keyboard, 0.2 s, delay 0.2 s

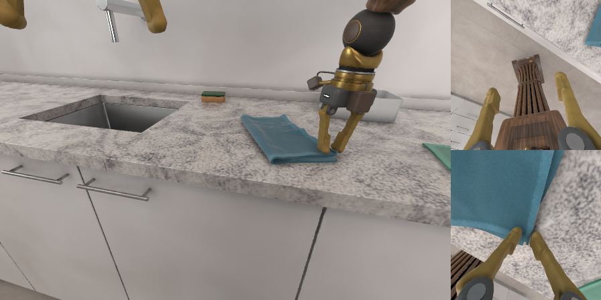R 228 195 395, -4 100 0, 98 4 19, 17. L -123 -19 226, 0 100 0, 86 0 52, 100. Camera 1206, 0 47 88, 100 -1 0

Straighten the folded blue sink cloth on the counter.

R> a4 s1 x17
